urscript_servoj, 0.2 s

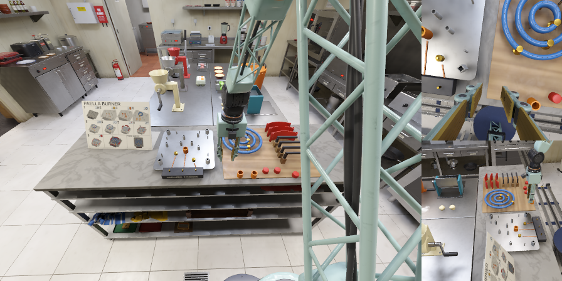R joints -10 28 127 2 24 9, 613 109 124, 1 2 -100, 0 -100 -2, 48. Torso joints 169. Camera 64 208 726, 75 -2 -67, -3 -100 0
servoj([-0.1780, 0.4917, 2.2102, 0.0307, 0.4224, 0.1523])
rq_move(185)
set_torso([0.169])

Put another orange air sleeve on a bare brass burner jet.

servoj([-0.1143, 0.4704, 2.2716, -0.0078, 0.3958, -0.1536])
